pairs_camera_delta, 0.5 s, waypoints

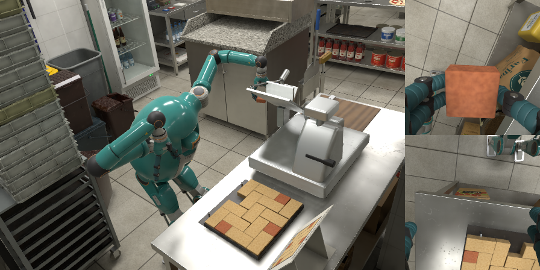R -151 135 1498, 12 82 56, 50 -53 68, 126, tips 0 -75 146, 12 74 147, -12 74 147. L 363 -225 2157, 12 82 55, 91 14 -39, 49, tips 0 32 145, 12 -34 146, -12 -33 146. Base. Camera 1190, -12 -82 -56

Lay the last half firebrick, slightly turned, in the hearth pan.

R: position x=+0 y=+0 z=+0 index index_x=+0 index_y=+0 index_z=+0 | L: position x=+0 y=+0 z=+0 grip=-15 thumb thumb_x=+0 thumb_y=-26 thumb_z=-8 index index_x=+0 index_y=+22 index_z=-5 middle middle_x=+0 middle_y=+23 middle_z=-6 | base forward=-49 left=-69 turn_left=+0.8
